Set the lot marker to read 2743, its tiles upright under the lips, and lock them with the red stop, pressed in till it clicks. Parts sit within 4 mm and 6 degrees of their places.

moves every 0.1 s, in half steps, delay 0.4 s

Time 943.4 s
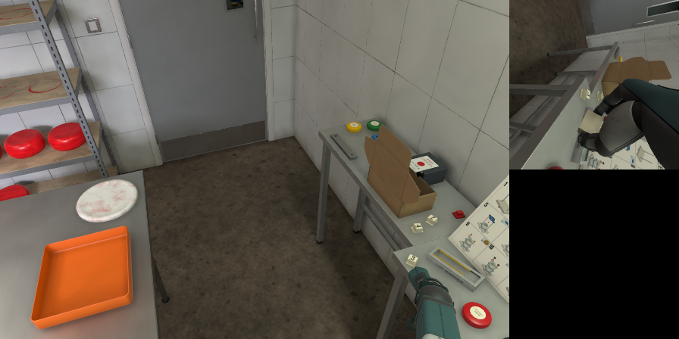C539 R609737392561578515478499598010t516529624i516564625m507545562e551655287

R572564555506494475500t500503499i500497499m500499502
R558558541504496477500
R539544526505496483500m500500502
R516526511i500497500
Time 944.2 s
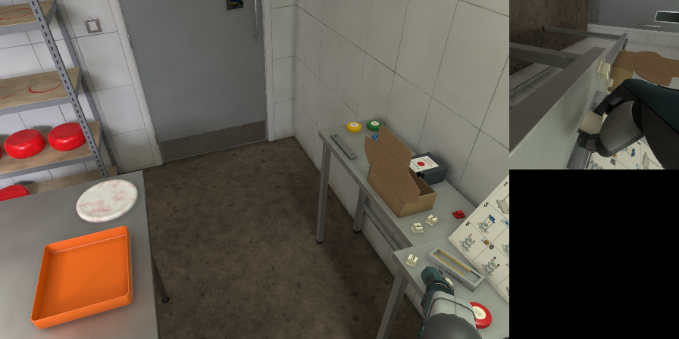C539 R631756409577560521473500596011t515528624i515565625m507544565e569658319

R494502499498500502500
hold
Rt500504499
hold
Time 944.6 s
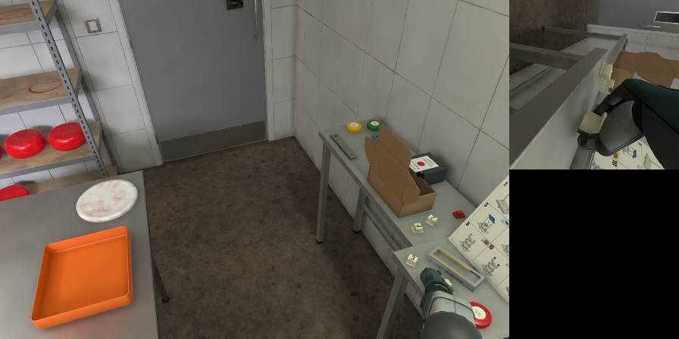C539 R630757409577560521473500596011t515528624i515565625m507544566e569658318

hold
Rt500502500i500498500
Rt500499500i500499500
Rt500498500i500502500
Rt500496500i500504500
Rt500493500i500508500m500500502
Rm500499505
R500502500m500499505
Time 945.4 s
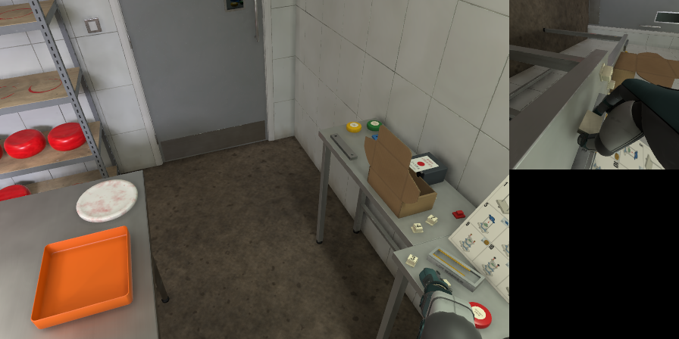C539 R629757409576561521473500596012t515527624i516565625m507544566e568658318

Ri499501500m500500505
hold
hold
R498498498499502504500
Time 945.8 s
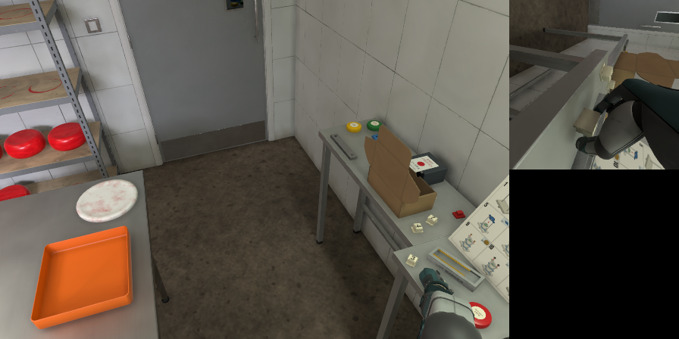C539 R629757409576561521473500596022t515521624i516573625m507544570e568658318

R498496498496506513500
R496494501495508519500
R496494501496510521500
R496496501497508517500m499500501
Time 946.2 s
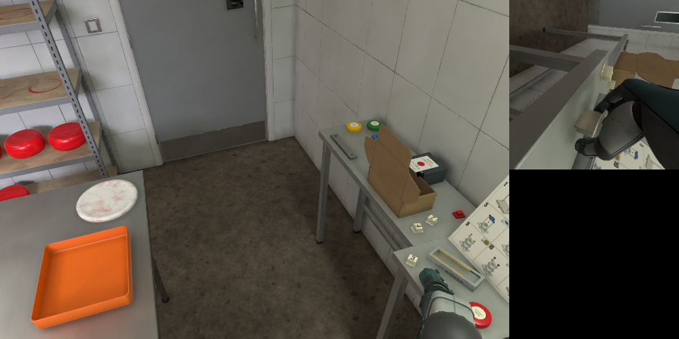C539 R629757409576561521473500596023t515520624i515573625m507544573e568658318

hold
hold
hold
R493500497500498498500t500505500i500495500
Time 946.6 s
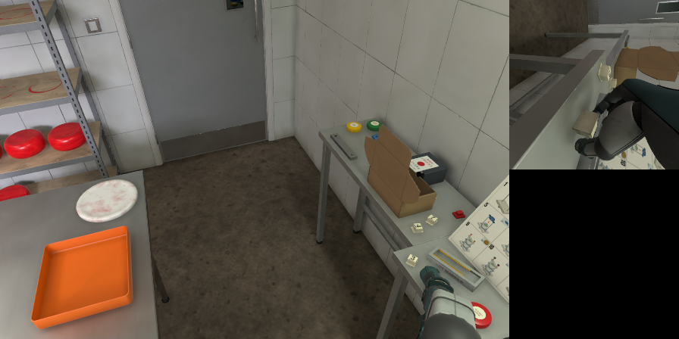C539 R628757408569571515479500598023t515520624i515573625m507544574e568657317

R489502496502498498500
R491502495502498498500i500495500
Rt500504500i500495500
Rt500504500i500495500
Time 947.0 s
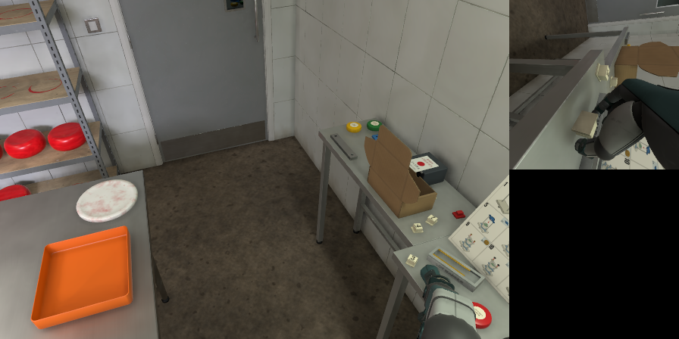C539 R628757408568572514479500598022t515521624i515573625m506544574e567657317

Rt500504500i500495500
Rt500504500i500495500
Rt500501500i500498500
Rt501504499i501495499m500500499
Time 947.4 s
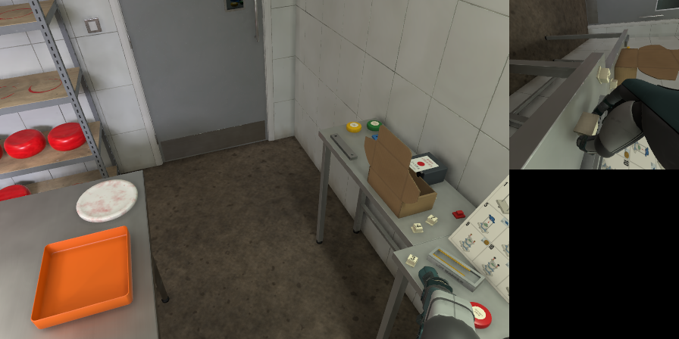C539 R627757408568571515478500598014t515526624i515567626m506544574e567657316

Rt501508498i501491497m500500497
R500500500500500502500t501509498i501490497
R500500502497506509500t500507498i501493498m500500497
R500498502497510519500t500506498i501495498m500500497
R500498502496516525500t500505499m500500497
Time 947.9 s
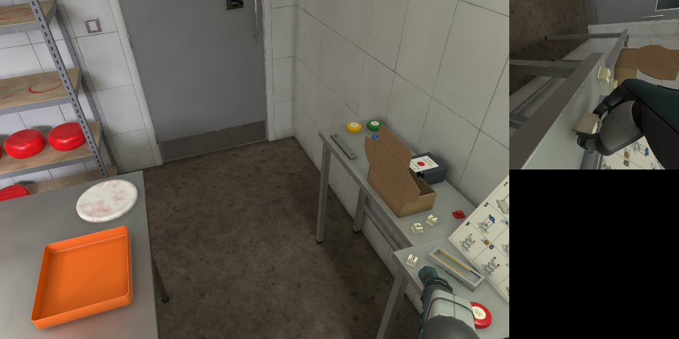C539 R627757408568571515478500598011t515528624i516564626m506544574e567657316

R500498502495520529500t500504499i500496499m500500497
R502498502497524531500t500502500i500498500m500500497
R503498504497526531500
R500500502499526529500m501500500
